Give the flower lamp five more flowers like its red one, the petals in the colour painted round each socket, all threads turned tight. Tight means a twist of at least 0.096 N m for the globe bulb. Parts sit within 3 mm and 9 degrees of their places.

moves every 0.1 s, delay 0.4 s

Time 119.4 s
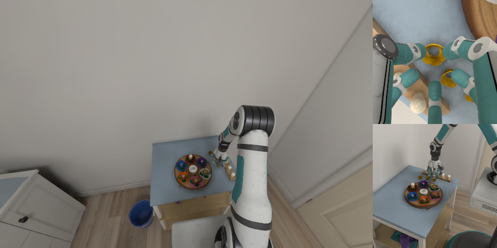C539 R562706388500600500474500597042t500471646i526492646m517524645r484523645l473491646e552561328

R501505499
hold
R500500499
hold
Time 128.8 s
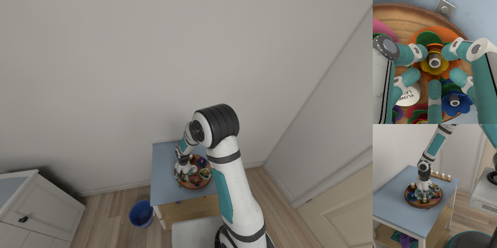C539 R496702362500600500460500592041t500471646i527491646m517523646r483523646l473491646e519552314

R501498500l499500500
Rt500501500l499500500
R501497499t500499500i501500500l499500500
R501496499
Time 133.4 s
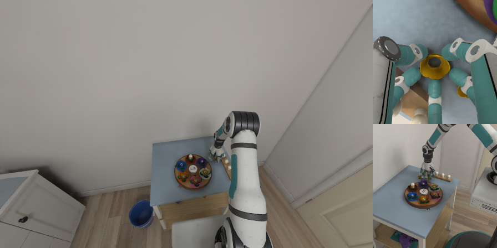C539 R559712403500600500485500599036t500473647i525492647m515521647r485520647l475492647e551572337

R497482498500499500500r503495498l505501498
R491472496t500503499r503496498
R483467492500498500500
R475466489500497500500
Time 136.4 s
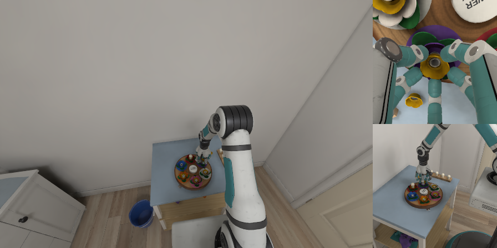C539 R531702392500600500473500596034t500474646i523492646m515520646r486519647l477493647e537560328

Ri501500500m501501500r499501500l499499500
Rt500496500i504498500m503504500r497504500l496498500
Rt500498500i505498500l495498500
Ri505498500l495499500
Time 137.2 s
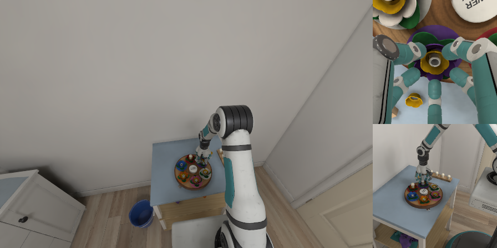C539 R531702392500600500473500596043t500470647i528490646m517523646r483523647l473491646e537560328

R501498499
R501497499l498499501
R501496499r499501500l500500501
R501494500
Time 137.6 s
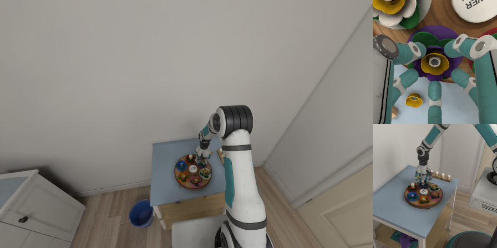C539 R531702392500600500473500596044t500470647i530490647m518524646r482524647l471491646e537560328

R502491500t500499500l502500500
R506491506500498500500r500501500
R514495515500495501500
R522498525500492501500
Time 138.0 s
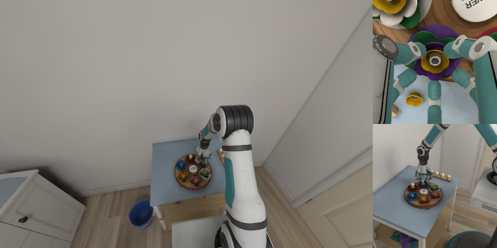C539 R531700392500600500473500596045t500470647i529491647m519525646r482524647l469490647e537559327

R529499534500489500500
R532500537500488500500
R532500536501489500500
R527502529501491500500
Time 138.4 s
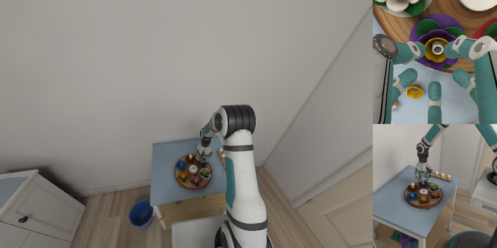C539 R535698397500600500468500595046t500469647i529491647m519525646r482525647l470490647e540561329

R518507519501494499500
R509508511501496499500
hold
R501500500500500500500
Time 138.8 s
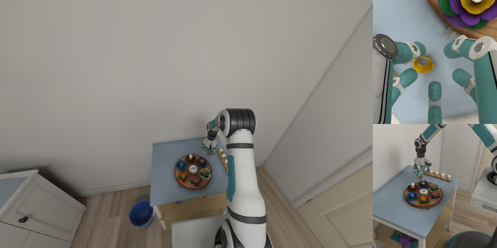C539 R549698412499600500452500588047t500469647i529491647m519525646r482525647l470490647e546570336

hold
hold
R500506499500502500500t500501500m499499500
R499512499500504500500
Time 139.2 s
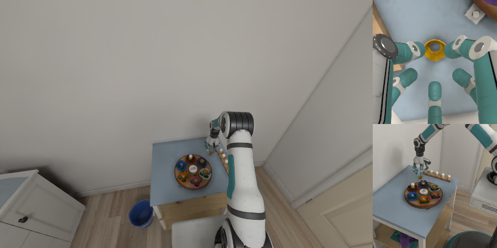C539 R552701417500600500447500585047t500469647i529491647m519525646r482525647l470490647e547573338

R499516499500504500500
R500517499501503500500
R500515499
R500512499
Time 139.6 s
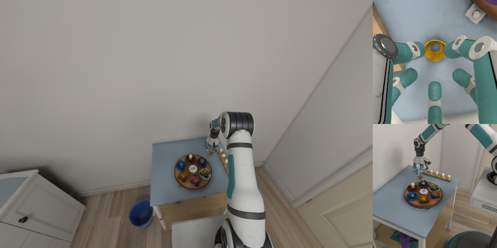C539 R552703417500600500449500586046t500469647i529491647m518525646r482525647l470490647e547575340

R501508499
R501504499
R500502499
hold
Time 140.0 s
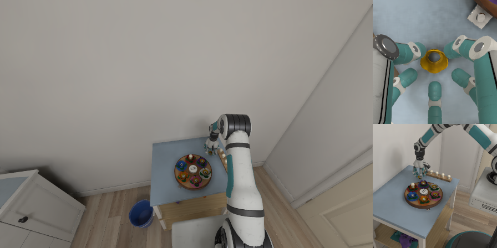C539 R552710417500600500453500588045t500470647i529491647m518524646r482525647l470490647e547579342

hold
hold
Rt500504500i497501500m499498500r502497500l504502500
Rt500505500i495501500m498497500r503496500l505502500
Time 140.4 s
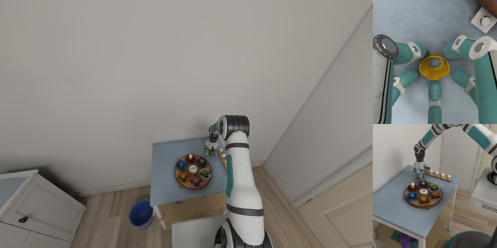C539 R552712417500600500453500588045t500470647i529491647m518524646r482525647l470490647e547580342

Rt500505500i495501500m498497500r503496500l505502500
Rt500505500i495502500m498497501r503496500l505502500
Ri496502500m497497501r503496500l505501500
Rt500500499i499500500m497496500r500499500l501500500
Rt500504498i495501497m497496497r503495497l506502497
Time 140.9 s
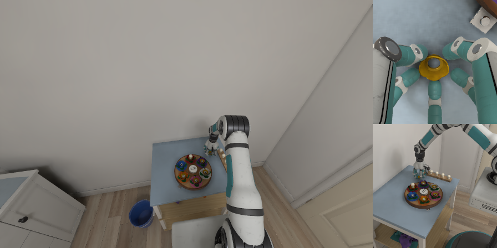C539 R552712417500600500453500588038t500474647i525492647m516522646r484522647l474492647e547579342

hold
R501497499
R501491499
R497482497i496502499
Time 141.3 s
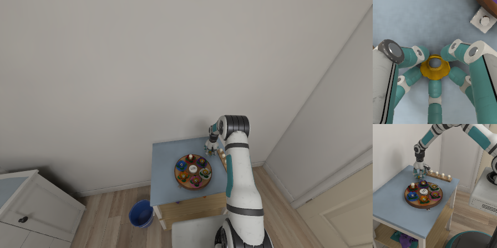C539 R552712417500600500453500588035t500475647i524492647m515520647r485521647l476492647e547579342

R491473494
R483466490
R474463486
R466466481
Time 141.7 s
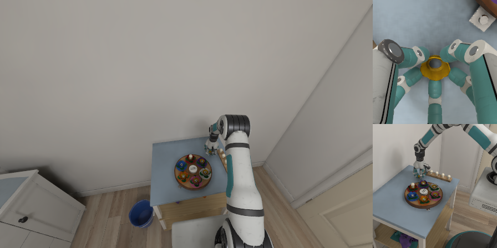C539 R551709416500600500453500588034t500476647i523492646m515521646r485521646l476493647e547577341

R461473478
R457483476
R455491475499501501500
R455496475
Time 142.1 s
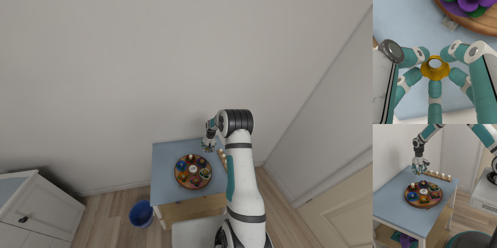C539 R540694411500600501452499588034t500476647i523492647m515521646r485521646l477493647e541565332

R455499474
R455501474500500500500
R456504475
R459510477
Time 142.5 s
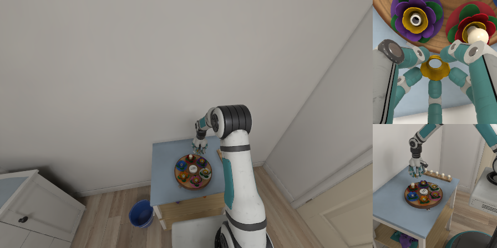C539 R520689400500600500453500588034t500476647i523493647m515521646r485521646l477493647e533558325

R465518480
R475520484
R484516490
R492509495500501501500
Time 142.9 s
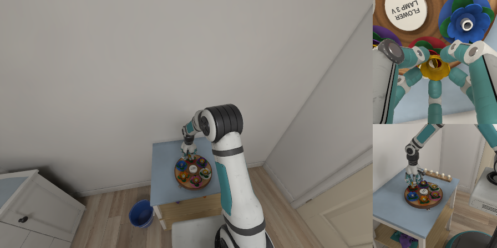C539 R500691390501600500453500588034t500476647i523493647m515521646r485521646l477493647e523556321

R498503498
hold
hold
hold
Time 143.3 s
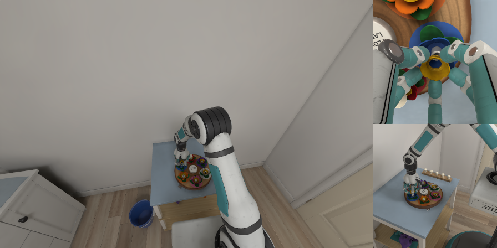C539 R492699385500600500454500589034t500476647i523493647m515521646r485521646l477493647e518559323

R501500499
R502501499
R502503498
R501504499
R501503499
R501502499
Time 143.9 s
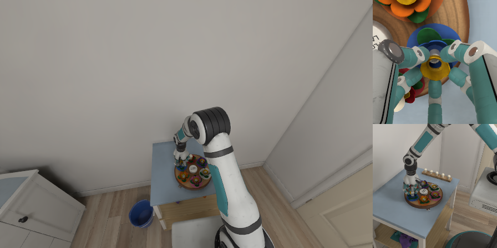C539 R492699385500600500454500589034t500476647i523493647m515521646r485521646l477493647e518560323

R501501499
hold
hold
Rt500503499i497500499m498497499r502497499l504501498
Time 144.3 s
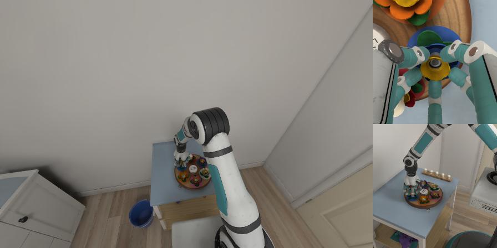C539 R492701385500600500454500589034t500476647i523493647m515521646r485521646l477493647e518561324

Rt500501500i499500500m499499500r501499500l501500500
Rt500499500i501500500m500501500r500501500l499500500
hold
Rt500499500i501500500m501501500r499501500l499500500
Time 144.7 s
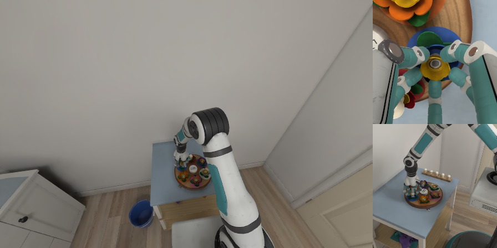C539 R492702385500600500454500589034t500476647i523492647m515521646r485521646l477493647e518561324

Rt500499500i501500500
Rt500496500i503499500m502502500r498502500l497499500
Rt500493500i506498500m503504500r496504500l495498500
Rt500493500i505499500r496505500
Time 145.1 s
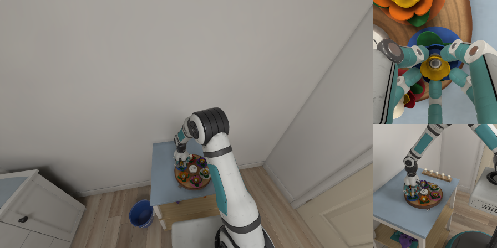C539 R492702385500600500454500589037t500475647i524492647m516522647r485522647l475492647e518561324

Rt500493500i504499500r496505500l498499500
Rt500499500i501500500m500501500r499501500
Rt500501500m499499500r501499500
Rt500502500m499499500
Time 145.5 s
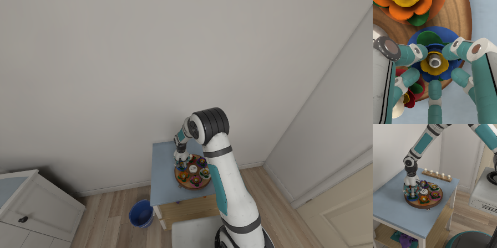C539 R492701385500600500454500589046t500469647i529491647m519525647r482525647l471491647e518561324

R501498500
R501497500
R501496499
R501494499
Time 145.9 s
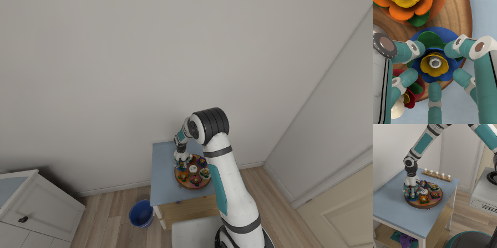C539 R492702385500600500454500589047t500468646i530491647m518525647r481526647l471491647e518561324

R502490500
R505485501500499500500
R514479505500498500500
R525476509500497500500
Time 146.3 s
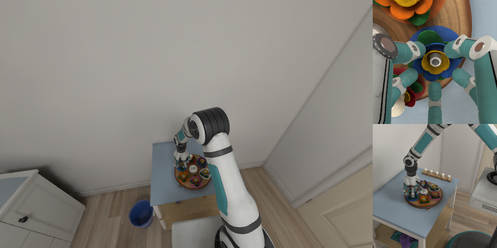C539 R492700385500600500454500589046t500469646i530491647m518525647r482525647l471491647e518560323

R537484514500496500500
R545494518500495500500
R548499520500494500500
R548499519500494500500
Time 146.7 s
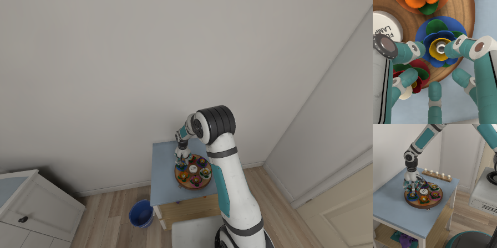C539 R498692387500600500452500587046t500469646i530491647m518525647r482525647l471491647e523556320

R547499518500494500500
R547499519501494499500
R548499519500494499500
R548499519500494500500
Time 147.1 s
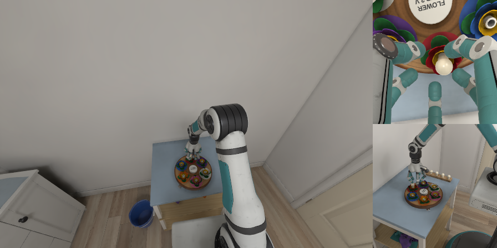C539 R518691395499600500444500583046t500469646i530491647m518525647r482525647l471491647e532557324

R548499520501494500500
R547499519501494499500
R547499519500495499500
R547500519500495500500
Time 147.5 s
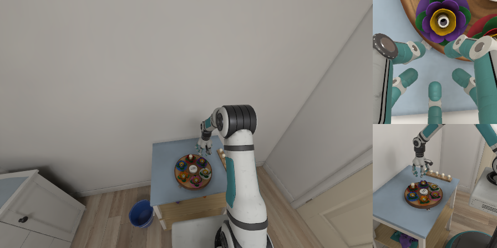C539 R539691404499600500437500577046t500469646i530491647m518525647r482525647l471491647e541560328

R545502519500494500500
R541504517501495499500
R531508512501496499500
R519510507
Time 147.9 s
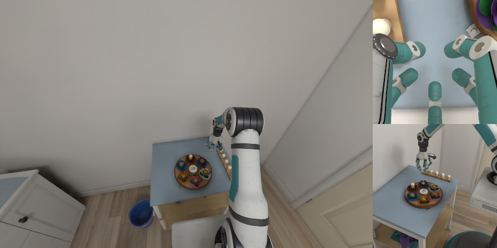C539 R560691413499600500430500571046t500469646i530491647m518525647r482525647l471491647e551566333

R508507503
R502502500500500500500
hold
hold
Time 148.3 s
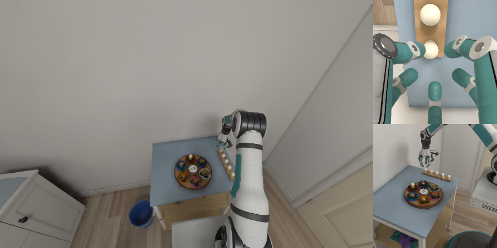C539 R574694419500600500426500567046t500469646i530491647m518525647r482525647l471491647e557573337

R499506499t500501500i498500500m499499500r501499500l503501500
R498513499t500504500i496501500m498497500r502497500l504501500
R499516499t500503499i495501498m497496498r503496498l506502498
R499516499t500501500i499500500m499499500r500499500l502500499
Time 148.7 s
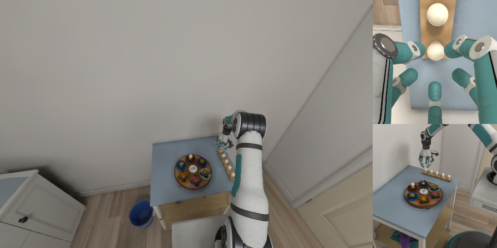C539 R575695419500600500426500567046t500469646i530491647m518525647r482525647l471491647e557574337

R500515499i499500500r500499500l501500500
R500513499t500502499i496501499m498497499r502497499l504501499
R500508499t500501500i499500500m500499500r500500501l499500500
R500504499i499501500m499499500r501499500l501500500
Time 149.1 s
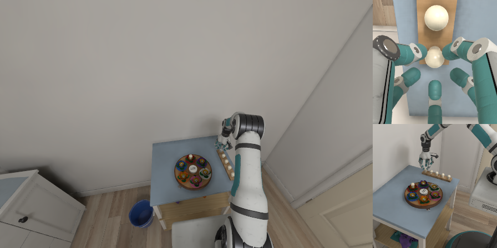C539 R574702419500600500426500567039t500472646i526491646m516522646r484522646l475492646e558577339

R500502499t500502500i498501499m498498499r502498499l502501499
Rt500499500i501500500m500501500r500501500l499500500
Rt500500501i502500501m501501501r499501501l498499501
Rr499501501l497499501
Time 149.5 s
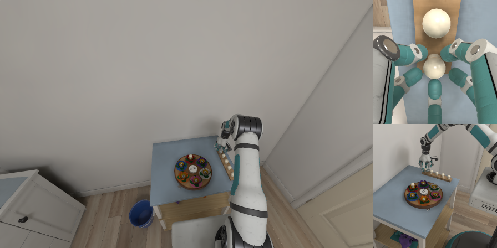C539 R574706419500600500426500567038t500472646i524492646m516521646r484522646l476492646e558580341

Ri500500501m500500501l500500501
Rt500504500i496501500m498497500r503496500l504502500
Rt500507500i492502500m495494500r505494500l508503500
Ri495501500m497496500r504494500l505502500
Rt500506500i495502500m497495500r503495500l505501500
Rt500505500i495502500m497495500r500499500l501500500
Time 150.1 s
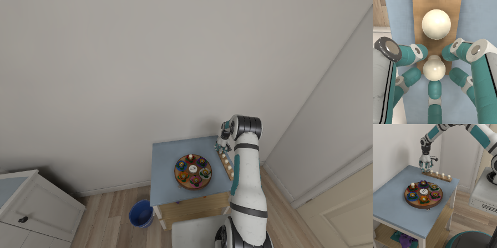C539 R574707419500600500426500567038t500473647i525492647m516522647r484522647l475492647e558580341

Rt500503498i495502497m497496497r503496497l505502497
Rt500505497i492503495m495493495r506492495l509503495
R500499499t500504497i494502496m496494496r505493496l508503496
R500494499r504494497l507503497
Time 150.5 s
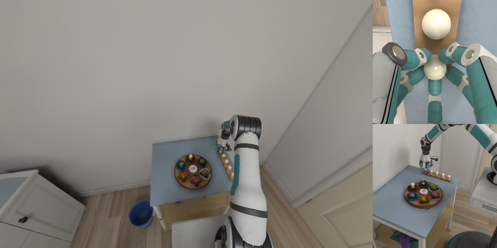C539 R574707419500600500426500567026t500480647i520494647m513517647r488517648l481494647e558580341

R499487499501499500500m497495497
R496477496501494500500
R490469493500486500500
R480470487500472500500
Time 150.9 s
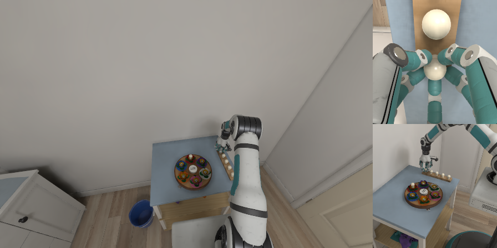C539 R574706419500600500426500567024t500481647i519494647m512516647r488516647l481494647e558579341

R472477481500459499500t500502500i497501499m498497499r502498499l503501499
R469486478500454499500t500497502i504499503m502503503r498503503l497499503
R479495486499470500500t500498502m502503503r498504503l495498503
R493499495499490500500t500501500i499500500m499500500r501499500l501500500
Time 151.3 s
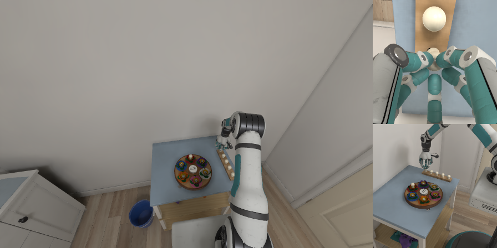C539 R571696417500600501416499554014t500484645i514496644m509512644r491511644l487496644e555570335

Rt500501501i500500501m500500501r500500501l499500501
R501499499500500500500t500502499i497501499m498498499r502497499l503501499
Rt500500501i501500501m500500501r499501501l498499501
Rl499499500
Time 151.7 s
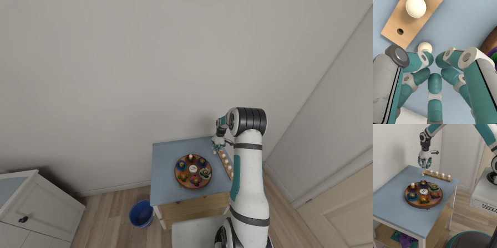C539 R560691411501600500400501505018t500483646i516495646m510514646r490514646l485495646e551564332

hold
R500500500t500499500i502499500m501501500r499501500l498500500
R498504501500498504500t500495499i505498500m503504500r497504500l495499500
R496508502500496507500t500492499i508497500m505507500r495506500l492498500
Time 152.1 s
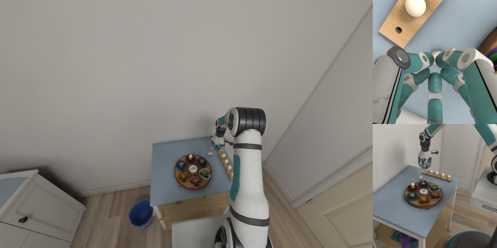C539 R560691410501600500400501504015t500484647i514496646m509513646r491512646l486495646e550564331

R494512504500494510500t500491500i509497500m506508500r494507500l491497500
R491515505500492513500
R491516505500492514500m502503500
R492516505499492513500r499502500
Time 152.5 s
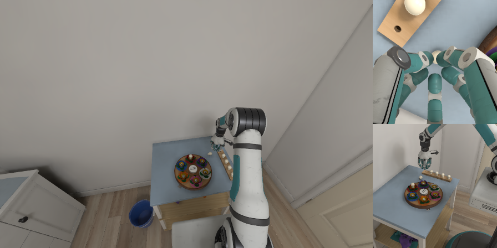C539 R560693411497600500400497502021t500481646i518494646m511515646r489515646l482495646e551566333

R493514504499493511500
R494511503499495509500
R497506501500497506500
hold
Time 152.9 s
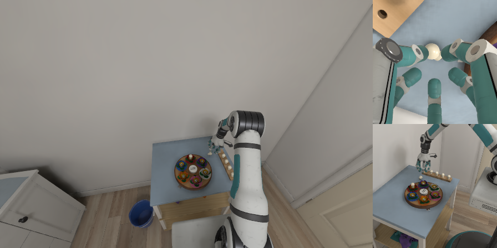C539 R555699413478598498403478491036t500474647i525492646m515521646r484521646l475492646e555574338

R500499499
hold
hold
R500504499
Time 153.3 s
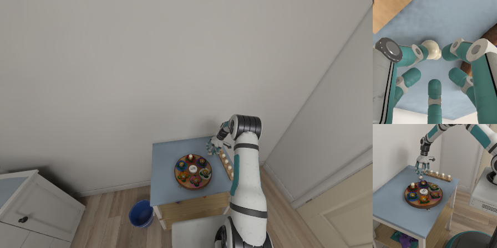C539 R553704414468594495407467485037t500474647i525492646m515521646r484522646l475492646e557579340

R500509499499499500500
R500512500
R500512500500499500500
R500511499
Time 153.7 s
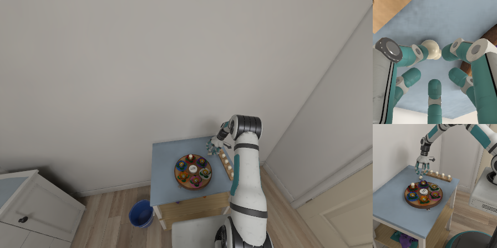C539 R553705415468594495407467485037t500474647i525492646m515521646r484522646l475492646e557579341

R500509499
R500506499
R500504499
hold
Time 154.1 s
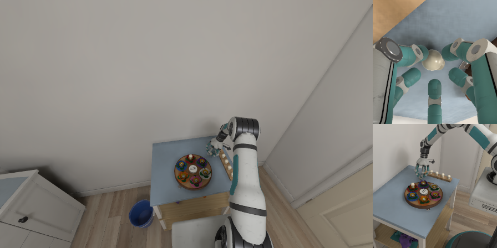C539 R553710415468594494407467484037t500474647i525492646m515521646r484522646l475492646e558584343

hold
R500500499t500501500i499500500m500499500r501499500
Rt500504500i496501500m498496500r503497500l504501500
Rt500507500i493502500m496494500r505494500l507502500
